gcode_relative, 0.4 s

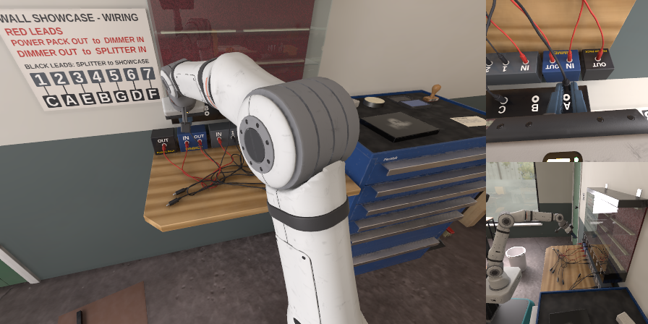R 674 254 171, 62 12 -77, -19 98 0, 12. Base. Camera 11 140 480, 80 -9 -59, -11 -99 0

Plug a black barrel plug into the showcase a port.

G91 G1 X30.3 Y4.4 Z-5.0 A0.3 B0.0 C-1.7 S0.5
